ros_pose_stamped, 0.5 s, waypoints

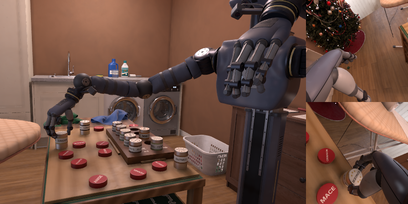R 685 -425 66, 0 0 -100, 99 14 0, 40, tips 15 17 125, 23 73 126, 6 72 126, -10 40 66, -21 39 59. L 545 225 302, 0 0 -100, -100 0 0, 96, tips 15 12 123, 21 -106 124, 4 -106 125, -13 -107 122, -28 -104 102. Base. Camera 956 428 334, -64 -75 -16, -76 65 4
right_pose: {position: {x: 0.6852, y: -0.4252, z: 0.0663}, orientation: {x: -0.654, y: -0.756, z: 0.000, w: 0.001}}
right_gripper: {position: 0.0404}
right_thumb: {thumb_x: 0.0150, thumb_y: 0.0171, thumb_z: 0.1247}
right_index: {index_x: 0.0235, index_y: 0.0728, index_z: 0.1258}
right_middle: {middle_x: 0.0064, middle_y: 0.0722, middle_z: 0.1260}
right_ring: {ring_x: -0.0100, ring_y: 0.0402, ring_z: 0.0662}
right_little: {little_x: -0.0211, little_y: 0.0392, little_z: 0.0592}
left_pose: {position: {x: 0.5450, y: 0.2251, z: 0.3016}, orientation: {x: 0.707, y: -0.707, z: 0.000, w: 0.000}}
left_gripper: {position: 0.0960}
left_thumb: {thumb_x: 0.0151, thumb_y: 0.0120, thumb_z: 0.1231}
left_index: {index_x: 0.0211, index_y: -0.1057, index_z: 0.1242}
left_middle: {middle_x: 0.0040, middle_y: -0.1062, middle_z: 0.1253}
left_ring: {ring_x: -0.0125, ring_y: -0.1069, ring_z: 0.1216}
left_little: {little_x: -0.0281, little_y: -0.1044, little_z: 0.1022}
base: {forward: 0.0000, left: 0.0000, turn_left: 0.000}

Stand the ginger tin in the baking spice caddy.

right_pose: {position: {x: 0.6729, y: -0.4158, z: 0.0885}, orientation: {x: -0.656, y: -0.754, z: -0.001, w: -0.001}}
right_gripper: {position: 0.0212}
right_thumb: {thumb_x: 0.0196, thumb_y: 0.0625, thumb_z: 0.1071}
right_index: {index_x: 0.0215, index_y: 0.0498, index_z: 0.1187}
right_middle: {middle_x: 0.0055, middle_y: 0.0496, middle_z: 0.1164}
right_ring: {ring_x: -0.0100, ring_y: 0.0402, ring_z: 0.0624}
right_little: {little_x: -0.0211, little_y: 0.0392, little_z: 0.0562}
left_pose: {position: {x: 0.5450, y: 0.2253, z: 0.3022}, orientation: {x: 0.707, y: -0.707, z: 0.000, w: 0.000}}
base: {forward: -0.0001, left: 0.0000, turn_left: 0.000}
